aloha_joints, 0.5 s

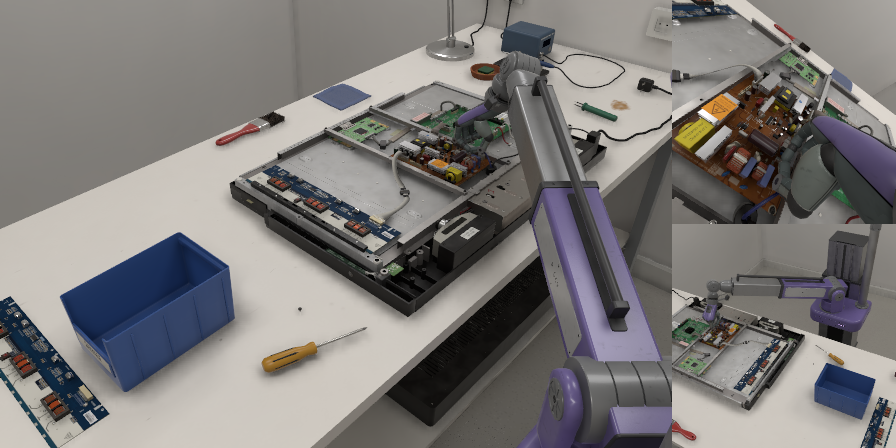R joints 46 103 251 21 -89 -41, 615 -474 870, -21 10 -97, 98 0 -21, 0, tips 18 40 103, 20 53 102, 7 33 70, -8 29 64, -17 31 56. Torso joints 420. Camera -45 626 1596, 57 -56 -59, -71 -70 -2
[0.798, 1.801, 0.251, 0.372, -1.547, -0.720, 0.00, 0.018, 0.040, 0.103, 0.020, 0.053, 0.102, 0.007, 0.033, 0.070, -0.008, 0.029, 0.064, -0.017, 0.031, 0.056, 0.420]

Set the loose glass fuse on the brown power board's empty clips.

[0.801, 1.798, 0.249, 0.372, -1.546, -0.723, 0.00, 0.018, 0.044, 0.101, 0.021, 0.050, 0.100, 0.007, 0.032, 0.070, -0.008, 0.029, 0.063, -0.016, 0.031, 0.058, 0.420]
